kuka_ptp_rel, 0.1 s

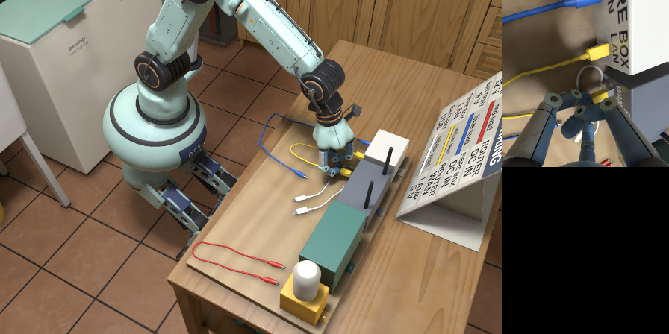R joints 6 13 97 2 42 39, 534 -50 906, 27 -2 -96, 67 -72 20, 10, tips 0 2 137, -18 -10 95, -10 13 137. Torso joints 132. Base. Camera 767 -814 1825, -35 55 -76, 86 51 -3

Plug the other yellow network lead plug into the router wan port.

PTP_REL {A1 -0.01, A2 0.06, A3 -0.25, A4 -0.01, A5 0.19, A6 0.03}
GRIP(9.5)
